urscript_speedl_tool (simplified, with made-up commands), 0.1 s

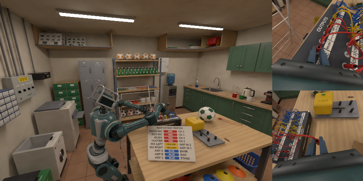R 359 590 1198, 58 71 39, 55 1 -83, 12. L 197 736 1516, 63 66 40, 54 0 -84, 13. Base. Camera 862, 0 23 97, 100 1 0

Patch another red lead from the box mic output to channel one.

right: speedl(in_tool([0.000, 0.000, 0.000, 0.00, 0.00, 0.00]), a=5)
right: rq_move(253)
left: speedl(in_tool([-0.008, 0.008, 0.006, 0.00, 0.00, 0.00]), a=5)
left: rq_move(255)
set_base([0.000, 0.000, 0.00])
